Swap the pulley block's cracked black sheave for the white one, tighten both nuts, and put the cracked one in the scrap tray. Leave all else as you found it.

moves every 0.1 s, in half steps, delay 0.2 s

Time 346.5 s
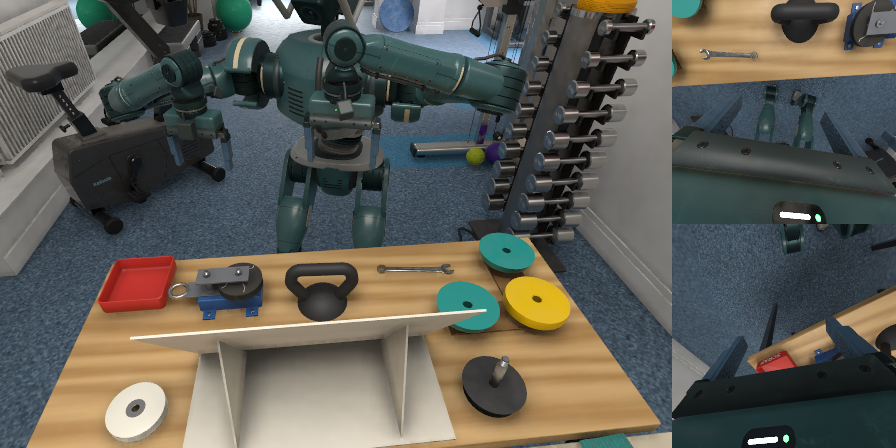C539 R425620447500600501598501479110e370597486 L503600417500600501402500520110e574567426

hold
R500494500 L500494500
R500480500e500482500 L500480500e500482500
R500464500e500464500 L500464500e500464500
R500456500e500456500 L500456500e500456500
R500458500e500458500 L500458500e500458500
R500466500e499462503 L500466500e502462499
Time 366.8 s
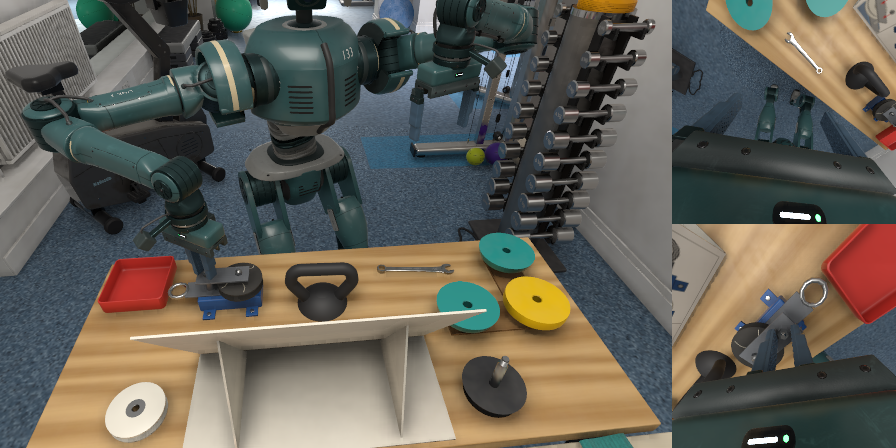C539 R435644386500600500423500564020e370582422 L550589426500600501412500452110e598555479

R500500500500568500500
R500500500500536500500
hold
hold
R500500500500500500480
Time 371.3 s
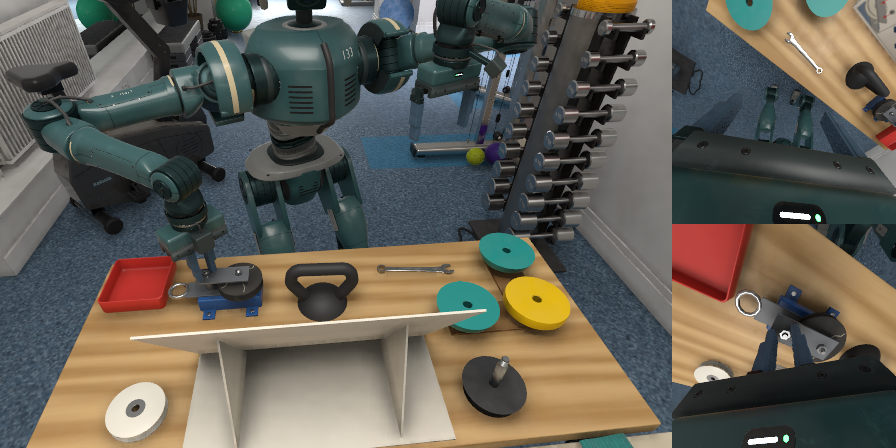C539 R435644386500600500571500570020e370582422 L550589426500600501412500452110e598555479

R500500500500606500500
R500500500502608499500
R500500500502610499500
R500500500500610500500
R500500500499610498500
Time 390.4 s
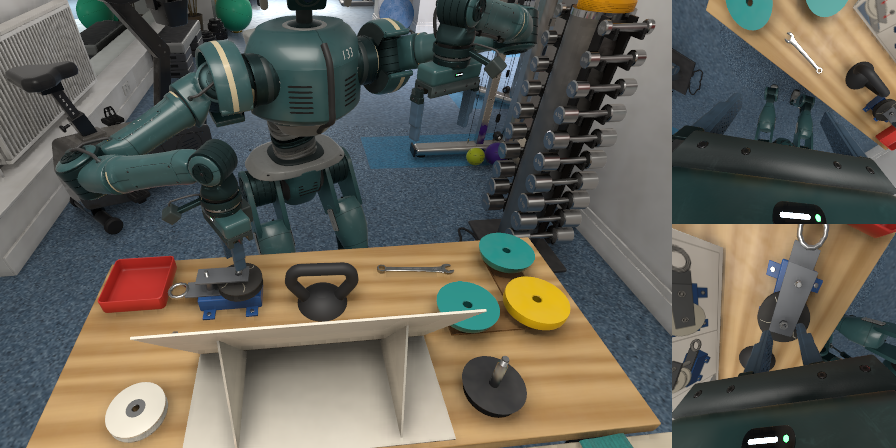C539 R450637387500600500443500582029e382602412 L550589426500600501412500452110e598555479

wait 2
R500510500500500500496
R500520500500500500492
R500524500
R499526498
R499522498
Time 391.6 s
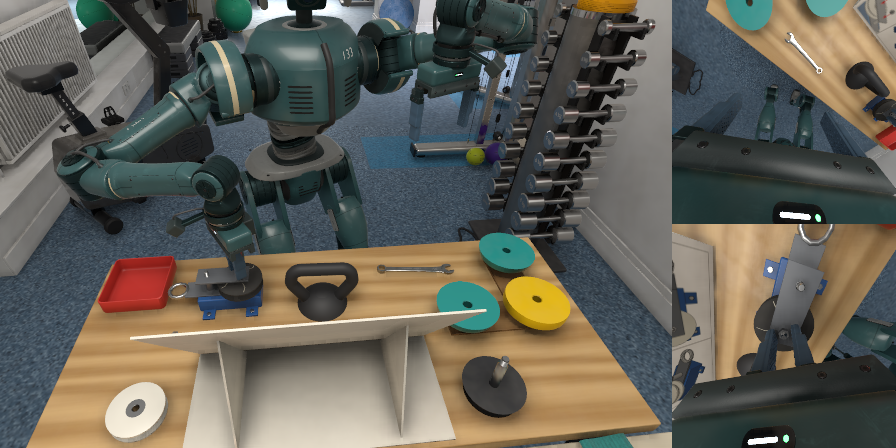C539 R450644387500600500444500583021e381603413 L550589426500600501412500452110e598555479

hold
hold
hold
R501500502502492499500
R501500502500456500500
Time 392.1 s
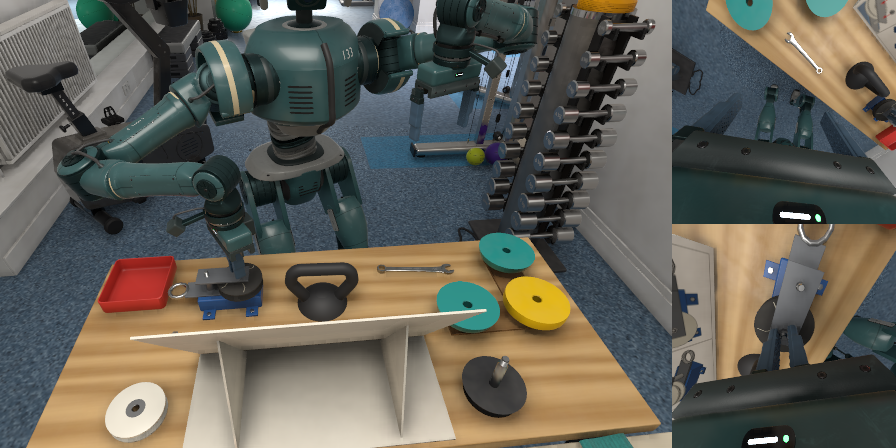C539 R450644387500600499444501583012e382603413 L550589426500600501412500452110e598555479

R501500502500418500500
R501500502500400500500
R499500503498398501500
R499500503498396501500
R499500503501396502500
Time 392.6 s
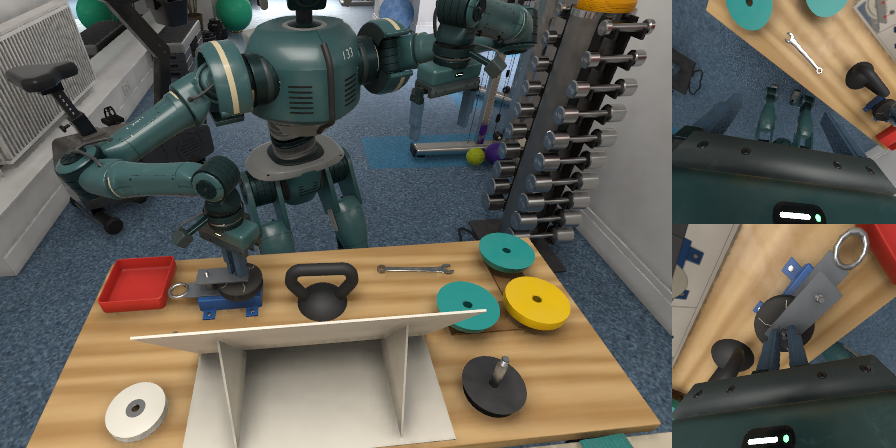C539 R451644386500600500406500535012e381602413 L550589426500600501412500452110e598555479

R499500503501396502500
R499500503500396500500
R498498501500398500500
R497498502499398503500
R497498502499398503500
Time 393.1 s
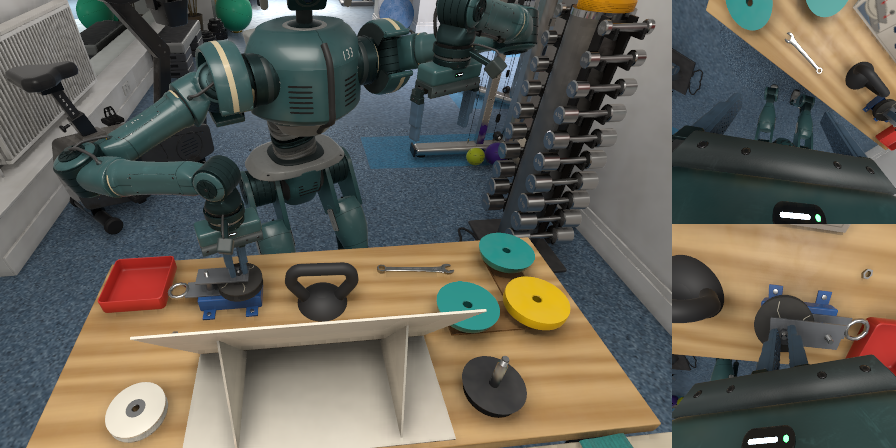C539 R451644386501600500418500442012e381600412 L550589426500600501412500452110e598555479

R497498502498398501500
R497498502500396500500
R497498502499396503500
R496498500499398503500
R497498499499398503500
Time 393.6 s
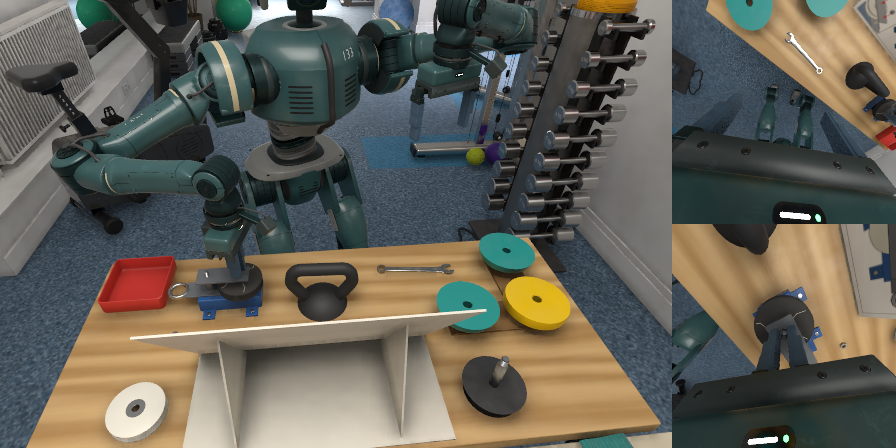C539 R451644387501600500502500400012e381599412 L550589426500600501412500452110e598555479

R497498499499396503500
R497498499498398501500
R497498499498398501500
R497498499498396501500
R497498499498396501500
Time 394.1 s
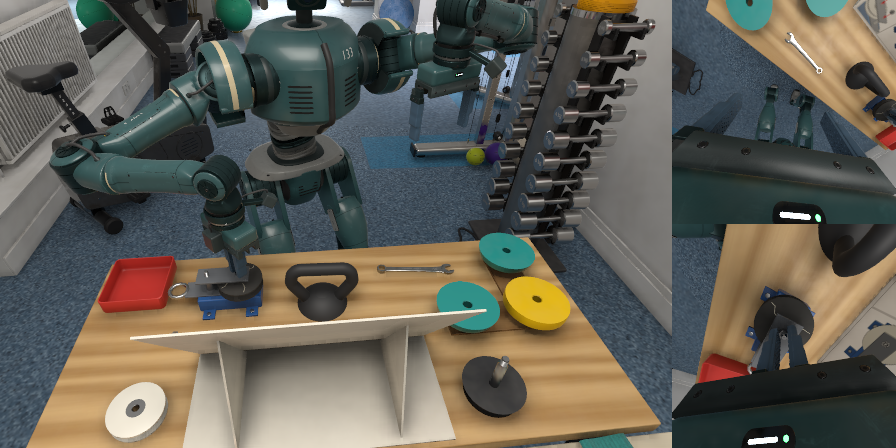C539 R451644387500600500583500445012e380598412 L550589426500600501412500452110e598555479

R497498499498400501500
R499498498498398501500
R499498498499400503500
R499498498498418501500
R499498498498440501514
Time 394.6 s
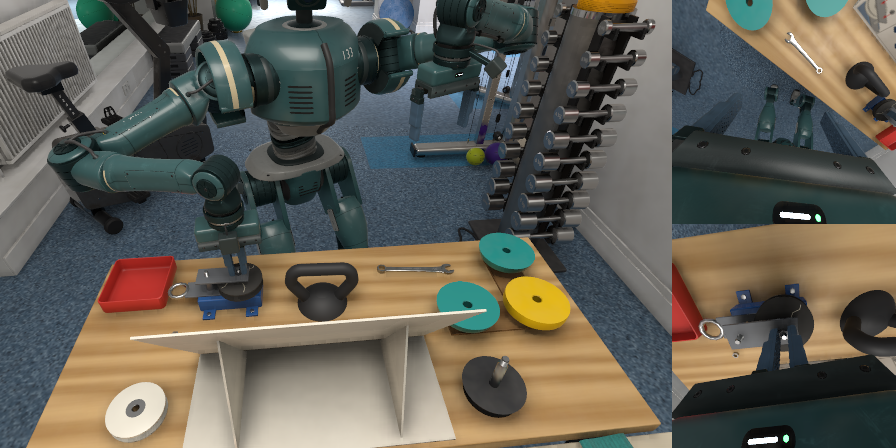C539 R451644387500600500592500538012e380597412 L550589426500600501412500452110e598555479

R499498498500468500508
R499500498500490500500
R500500500
R501500502500508500500
R501500502500546500500
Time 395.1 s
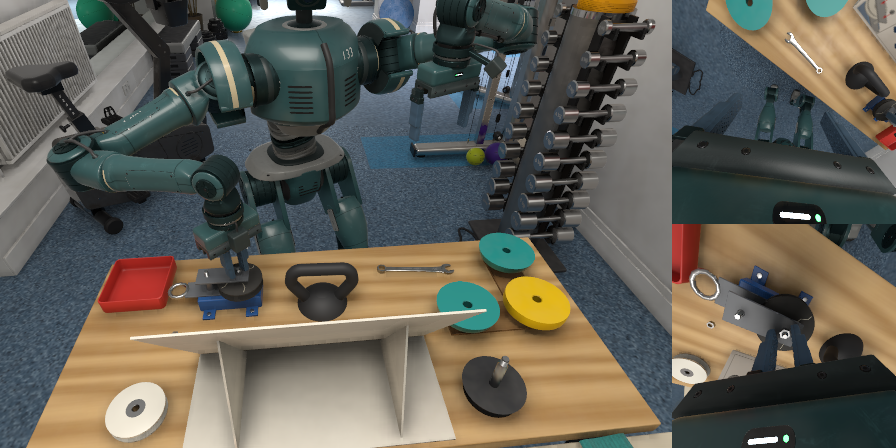C539 R450644387500600500572500570020e380597412 L550589426500600501412500452110e598555479

R500500500500588500500
R500500500500606500500
R500500500502608499500
R500500500502608499500
R500500500502610499500
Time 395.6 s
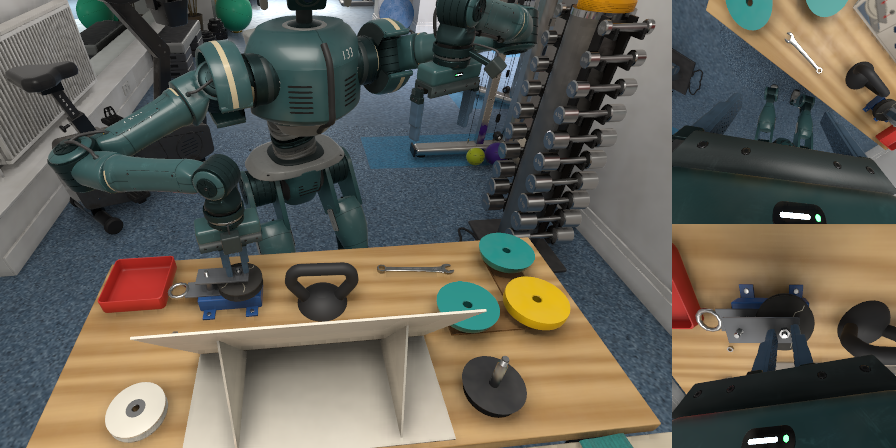C539 R450644387500600500599500511020e380597412 L550589426500600501412500452110e598555479

R500502500500610500500
R500502500500610500500
R500500500502610499500
R500500500502610499500
R500500500500610500500
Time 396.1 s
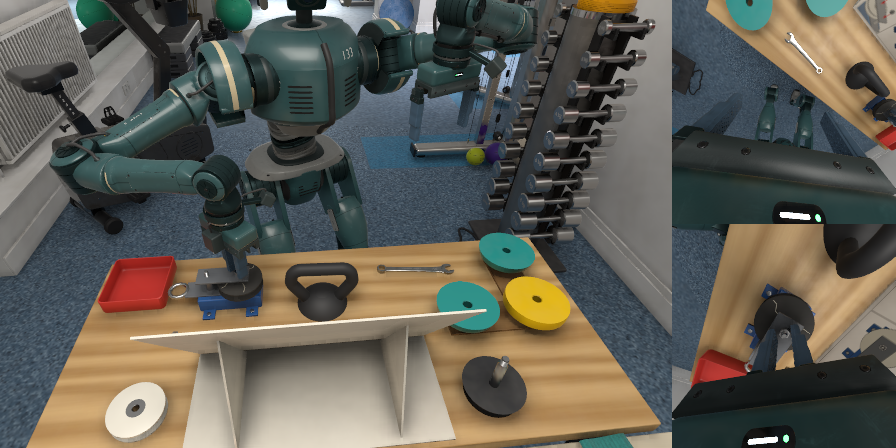C539 R450644387500600500560500420020e381599412 L550589426500600501412500452110e598555479

R500500500500610500500
R500500500500608500500
R500500500500608500500e502498499
R500500500500610500500
R500500500502610499500
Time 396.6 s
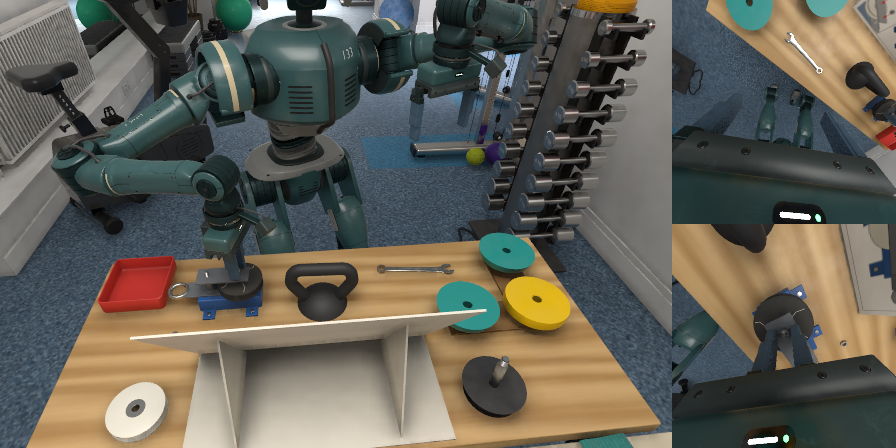C539 R450644387500600500461500408020e381600412 L550589426500600501412500452110e598555479

R500500500502610499500
R500500500500608500500
R500500500500610500500
R500500500500610500500
R500500500502610499500
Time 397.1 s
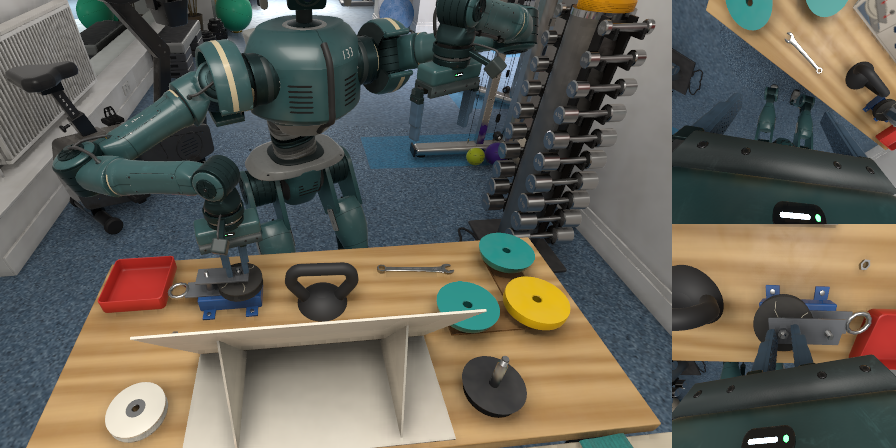C539 R450644387500600500401500487020e381601413 L550589426500600501412500452110e598555479

R501500502502610499500
R501500502500610500500
R500500500500606500500
R499500498502588499500
R500500500502566499500
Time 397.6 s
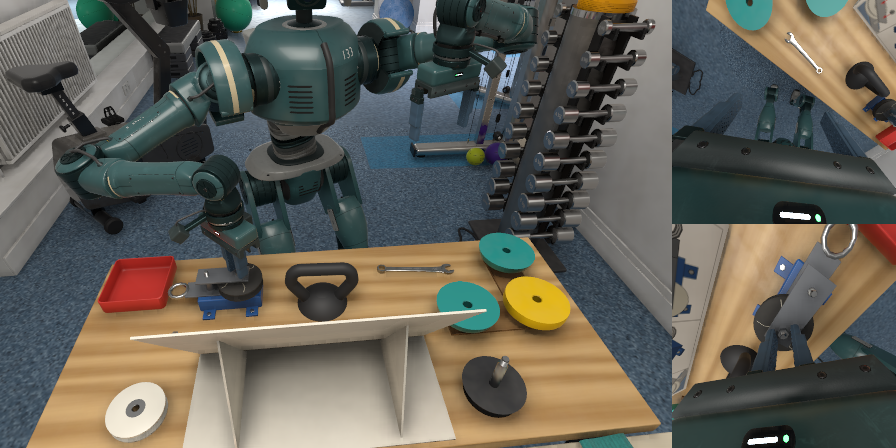C539 R451644387500600500439500579020e381603413 L550589426500600501412500452110e598555479

R500500500500538500500
hold
hold
R500500500500498500480
hold
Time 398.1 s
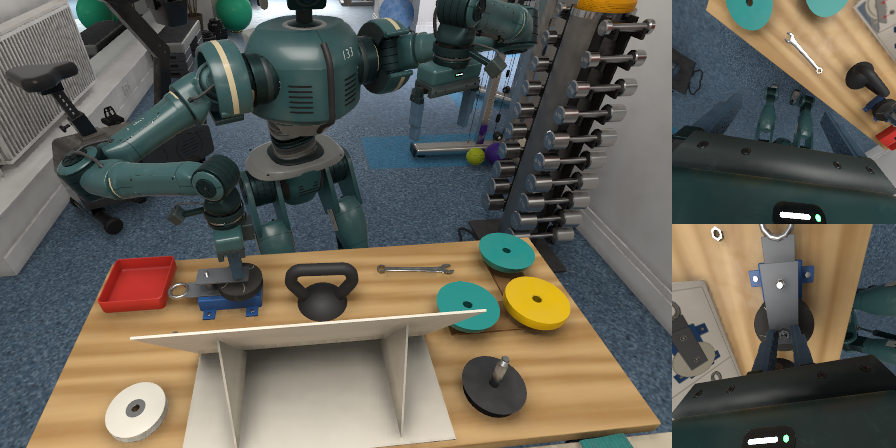C539 R450644387500600500476500597020e382603413 L550589426500600501412500452110e598555479

hold
hold
R500500500500492500500
R500500500500454500500
R500500500500414500500
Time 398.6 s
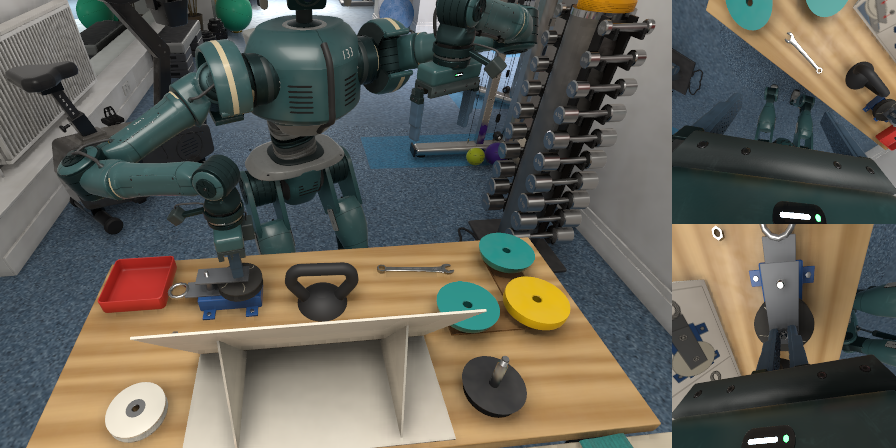C539 R450644387500600500475500597012e382603413 L550589426500600501412500452110e598555479

R500500500498394501500
R500500500498390501500
R501500502498390501500
R499500503498390501500
R499500503498392501500
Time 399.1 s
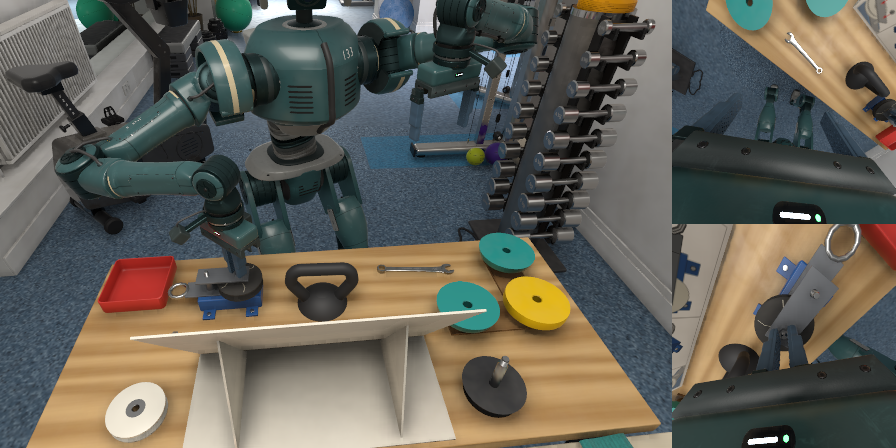C539 R451644386500600500410500544012e381601413 L550589426500600501412500452110e598555479

R498500501501392502500
R498500501501390502500
R498500501498390501500
R498500501498390501500
R498500501499390503500
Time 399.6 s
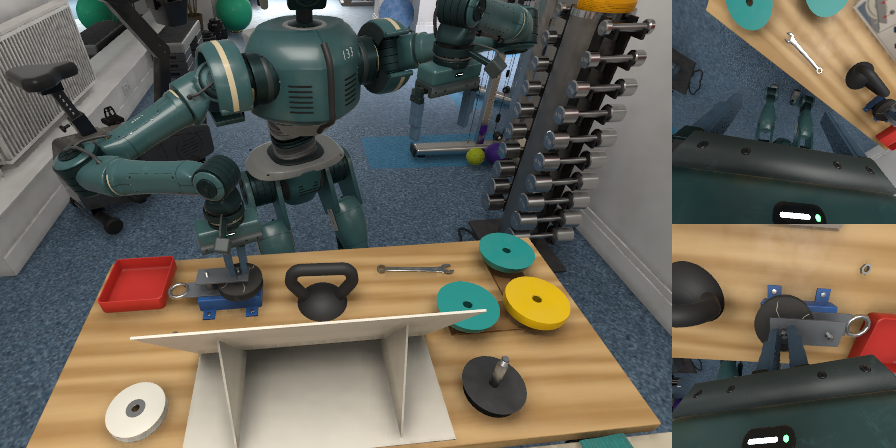C539 R451644387500600500416500445012e381600412 L550589426500600501412500452110e598555479

R498500501499390503500
R498500501500390500500
R498500501500390500500
R497500499498390501500
R497500499498390501500
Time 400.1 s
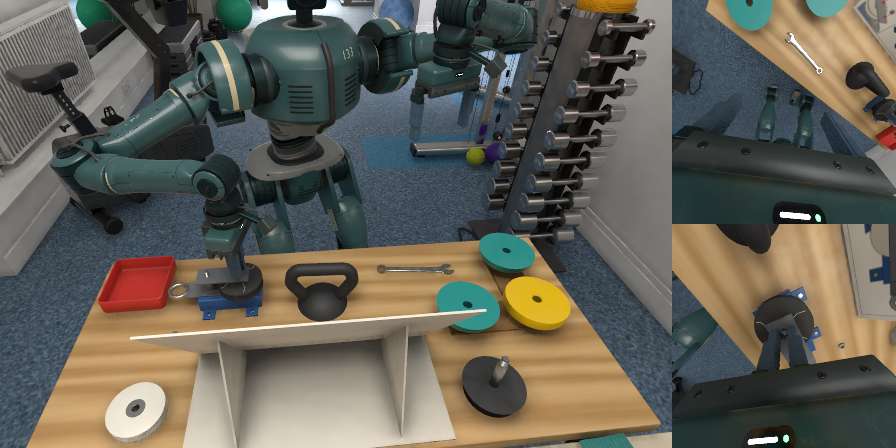C539 R451644387501600500505500400012e381598412 L550589426500600501412500452110e598555479

R497500499498392501500
R497498499498390501500
R497498499498390501500
R497498499498390501500
R497498499498392501500
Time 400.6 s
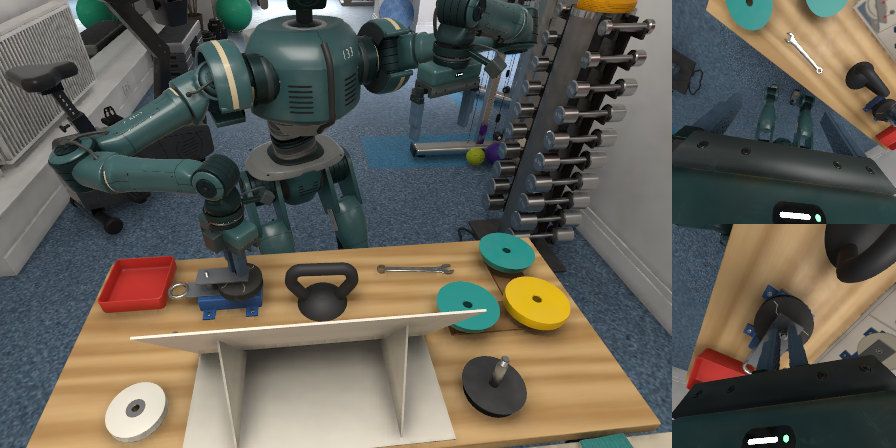C539 R451644387501600501589500455012e380597412 L550589426500600501412500452110e598555479

R499498498497392502500
R499498498498394501500
R499498498498410501500
R499500498498432501514
R499500498498464501508
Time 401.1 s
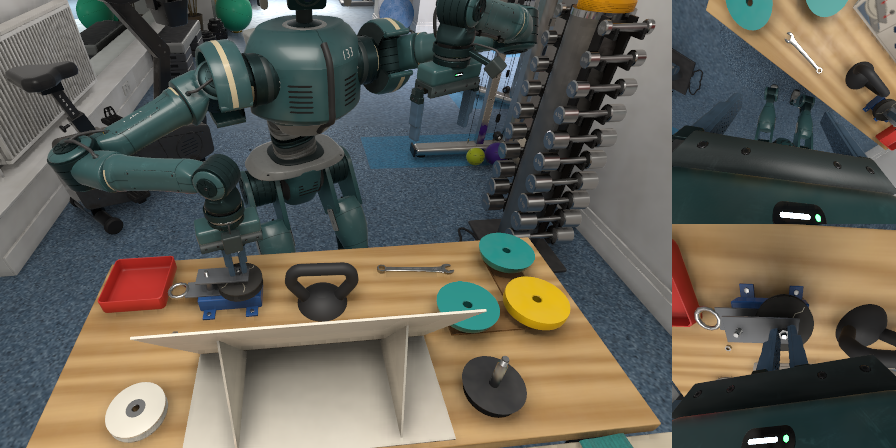C539 R451644387500600501586500551012e380597412 L550589426500600501412500452110e598555479

R500500500500488500500
hold
R500500500500508500500
R500500500500548500500
R500500500502588499500
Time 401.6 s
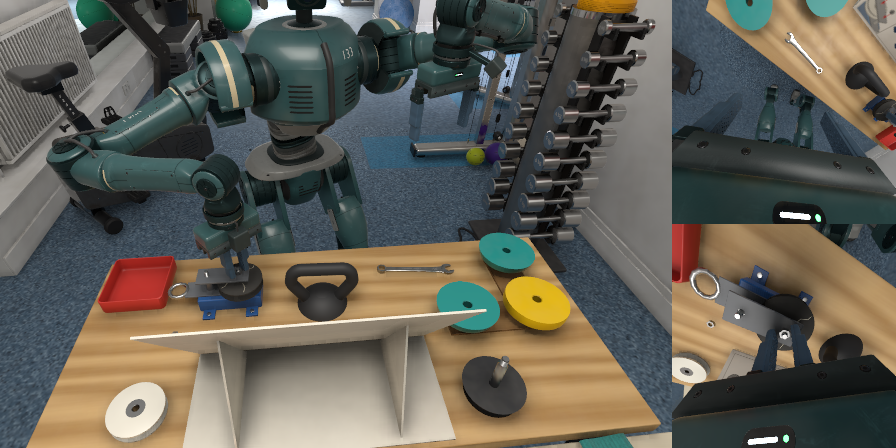C539 R450644387500600500572500569020e380596412 L550589426500600501412500452110e598555479

R501500502502606499500
R500500500500610500500
R500500500500608500500
R500500500502608499500
R500500500502610499500
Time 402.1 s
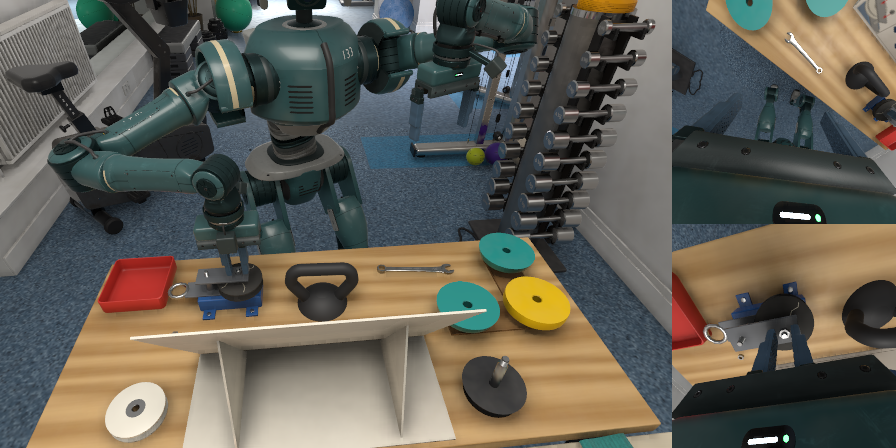C539 R450644387500600500600500491020e380597412 L550589426500600501412500452110e598555479

R500502500502610499500
R500502500500610500500
R500500500500610500500
R501500502500610500500
R500500500502610499500
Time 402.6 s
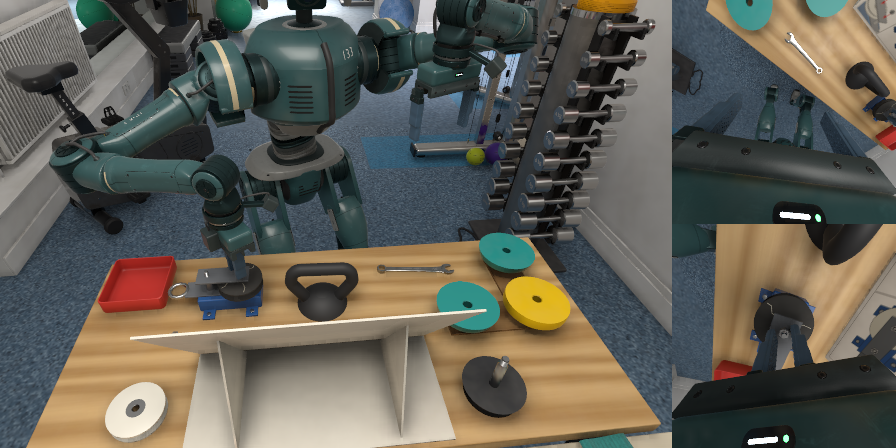C539 R450644387500600500542500409020e381599412 L550589426500600501412500452110e598555479

R500500500501608497500
R500500500500610500500
R500500500500610500500
R500500500500610500500
R500500500502608499500
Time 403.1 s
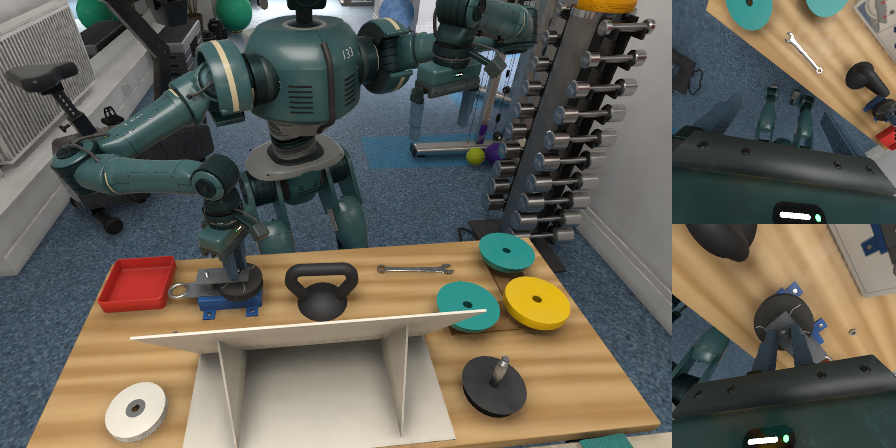C539 R451644387500600500443500418020e381600413 L550589426500600501412500452110e598555479

R500500500502608499500
R500500500502610499500
R500500500500610500500e502500499
R500502500500608500500
R500500500502610499500
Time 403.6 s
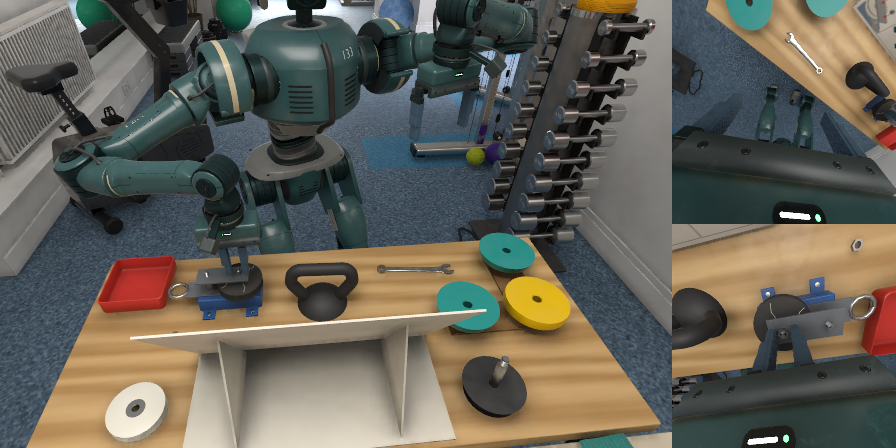C539 R450644387500600500400500508020e381601413 L550589426500600501412500452110e598555479

R500500500502610499500
R500500500502606499500
R500500500500588500500
R500500500500566500500
R500500500500538500500
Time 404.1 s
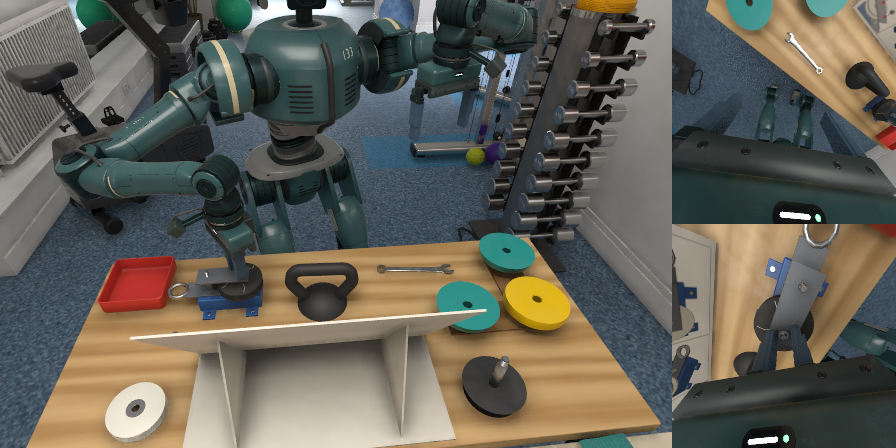C539 R450644387500600500454500589020e381603413 L550589426500600501412500452110e598555479

hold
hold
hold
R500500500500500500480
hold
hold
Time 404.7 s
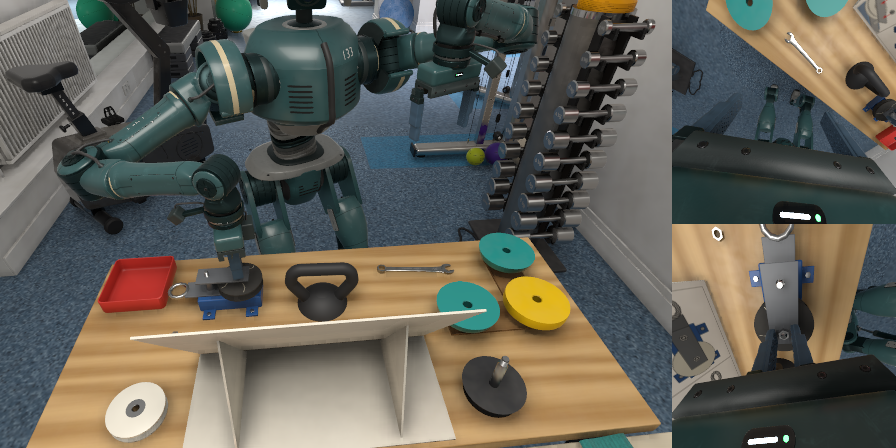C539 R450644387500600500476500597020e382603413 L550589426500600501412500452110e598555479

hold
hold
hold
R500500500500474500500
R500500500500430500500
R500500500501400502500
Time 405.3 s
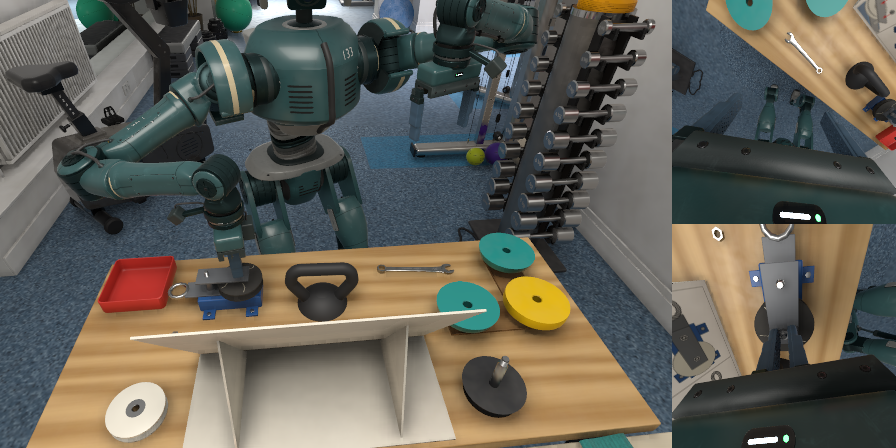C539 R450644387500600499474501596012e382603413 L550589426500600501412500452110e598555479

R500500500499392503500
R500500500498390501500
R499500503500392500500
R499500503500392500500
R498500501498388501500
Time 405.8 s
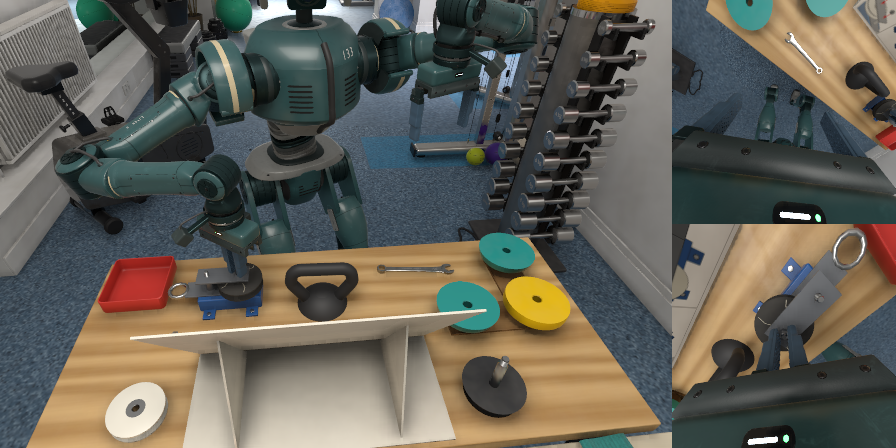C539 R451644386500600500410500544012e381601412 L550589426500600501412500452110e598555479

R498500501498388501500
R498500501499392503500
R498500501499392503500
R498500501501390502500
R498500501500390500500
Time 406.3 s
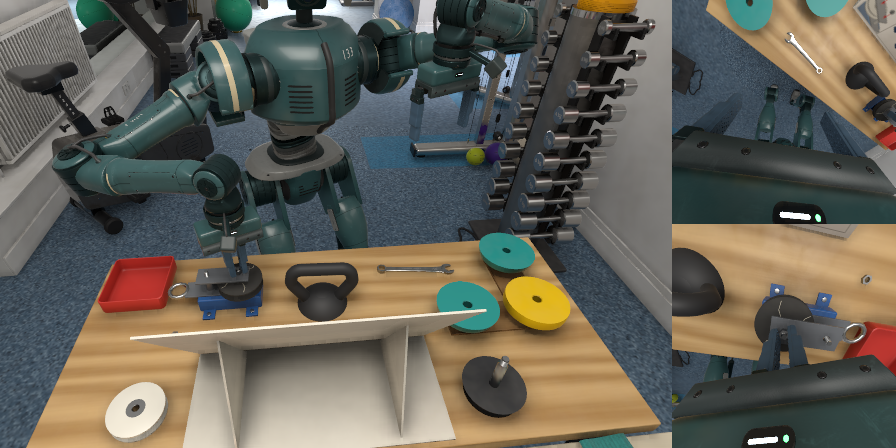C539 R451644387500600499422499437012e381600412 L550589426500600501412500452110e598555479

R498500501498390501500
R497500499498390501500
R497500499499390503500
R497500499499392503500
R497500499498390501500
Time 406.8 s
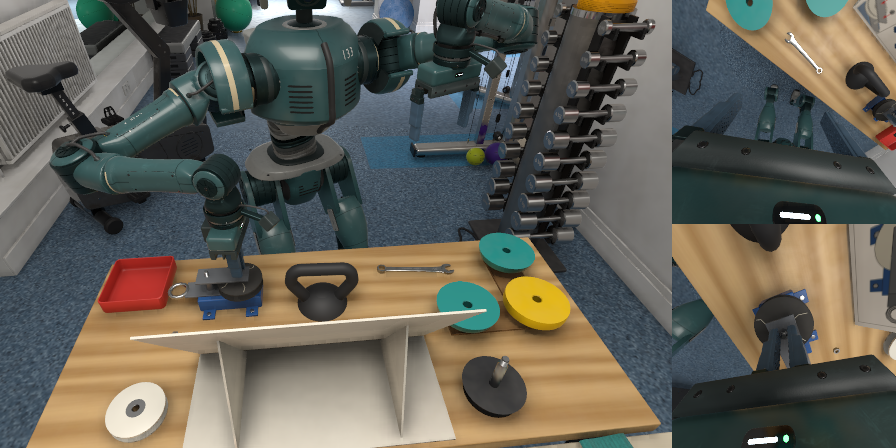C539 R451644387501600500516500401012e381598412 L550589426500600501412500452110e598555479

R497500499498392501500
R497500499498392501500
R497500499498390501500
R497500499498390501500
R499500498498390501500
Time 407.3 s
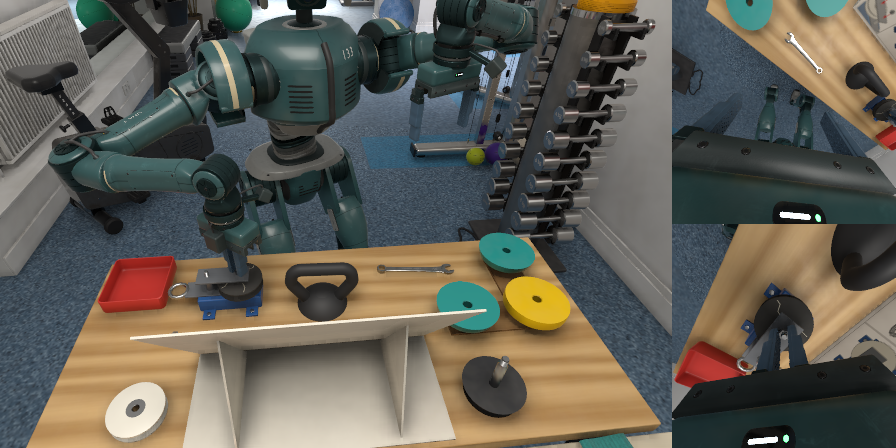C539 R451644387501600500593499464012e380597412 L550589426500600501412500452110e598555479

R499500498498390501500
R499500498498402501500
R499500498498420501500
R499500498498450501514
R499500498498478501508
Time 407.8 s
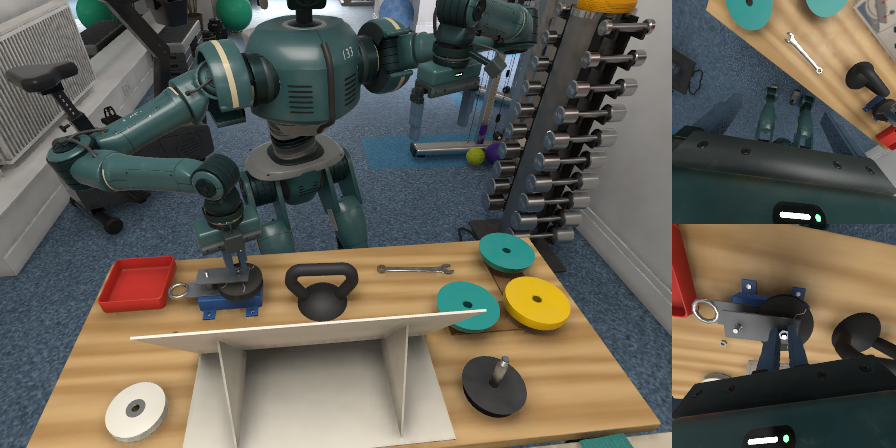C539 R451644387501600500582499557012e380596412 L550589426500600501412500452110e598555479

hold
hold
R501500502500526500500
R501500502502570499500
R500500500502598499500
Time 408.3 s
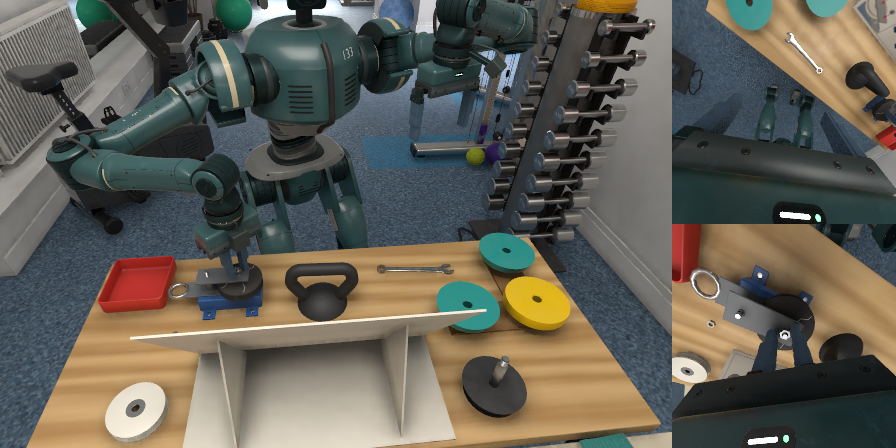C539 R450644387500600500573500568020e380596412 L550589426500600501412500452110e598555479

R500500500500608500500
R500500500500610500500
R500500500502610499500
R500500500501610497500
R500500500500610500500
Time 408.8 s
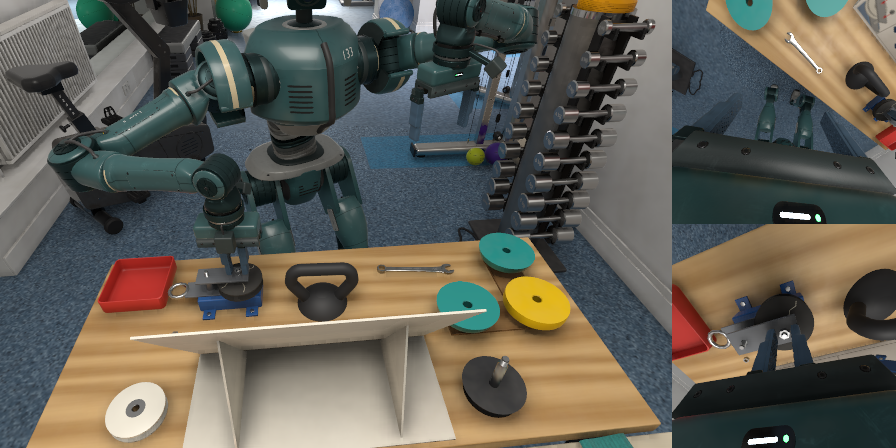C539 R450644387500600500598500480020e380597412 L550589426500600501412500452110e598555479

R500500500502610499500
R500500500502610499500
R500500500500608500500
R500500500500610500500
R500500500499610498500
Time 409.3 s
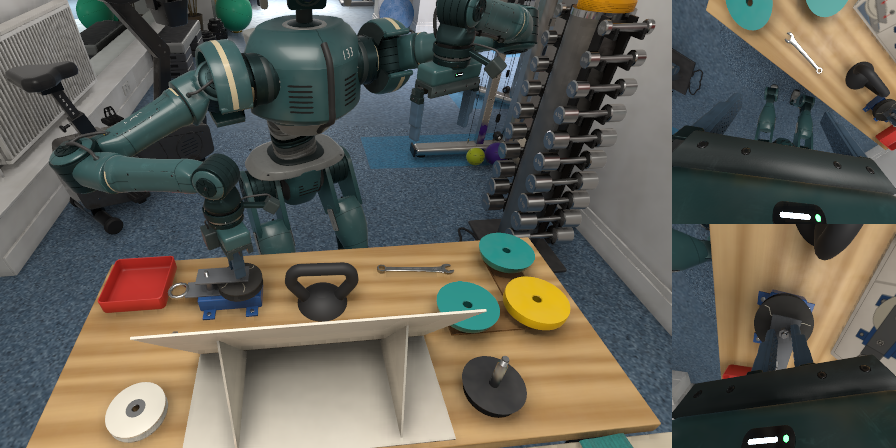C539 R450644387500600500532500405020e381599412 L550589426500600501412500452110e598555479

R500500500501610497500
R500500500502608499500
R500500500502610499500
R500500500500610500500
R500500500500610500500
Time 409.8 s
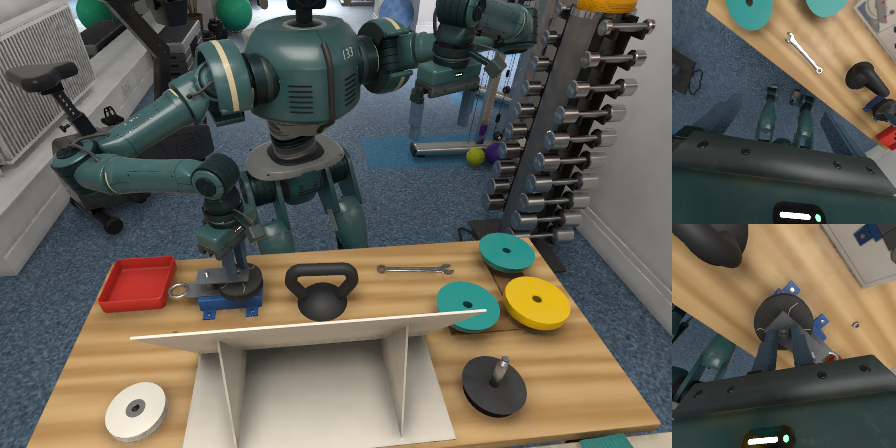C539 R450644387500600500435500424020e381600413 L550589426500600501412500452110e598555479

R500502500502610499500
R500500500502610499500
R500500500502610499500e502500499
R500500500502608499500
R500500500500608500500
